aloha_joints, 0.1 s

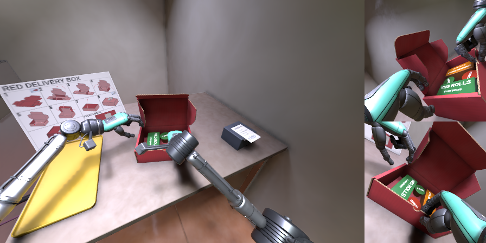R joints 34 15 -39 122 -6 -97 43, 504 -50 883, 19 -1 -98, 98 -5 19, 0, tips 15 41 123, 24 52 124, 7 52 125, -10 42 56, -22 42 51. L joints 46 35 -27 87 95 -49 -51, 624 104 914, 32 -51 -80, -42 68 -60, 44, tips 15 -17 125, 24 -77 125, 6 -74 125, -10 -40 66, -22 -39 59. Torso joints 206. Base. Head -10 26. Camera 164 -16 1271, 80 -16 -58, -17 -98 3
[0.794, 0.603, -0.467, 1.517, 1.666, -0.855, -0.886, 0.46, 0.015, -0.017, 0.125, 0.024, -0.077, 0.125, 0.006, -0.074, 0.125, -0.010, -0.040, 0.066, -0.022, -0.039, 0.059, 0.602, 0.253, -0.687, 2.131, -0.102, -1.687, 0.752, 0.00, 0.015, 0.041, 0.123, 0.024, 0.052, 0.124, 0.007, 0.052, 0.125, -0.010, 0.042, 0.056, -0.022, 0.042, 0.051, 0.206, 0.000, 0.000, 0.000, -0.178, 0.448]

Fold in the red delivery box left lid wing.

[0.797, 0.607, -0.449, 1.489, 1.697, -0.883, -0.925, 0.49, 0.015, -0.017, 0.125, 0.024, -0.078, 0.125, 0.008, -0.081, 0.126, -0.010, -0.040, 0.066, -0.021, -0.039, 0.059, 0.603, 0.250, -0.686, 2.124, -0.095, -1.694, 0.748, 0.00, 0.015, 0.046, 0.122, 0.023, 0.050, 0.123, 0.007, 0.049, 0.124, -0.010, 0.042, 0.056, -0.021, 0.041, 0.052, 0.206, 0.000, 0.000, 0.000, -0.175, 0.450]
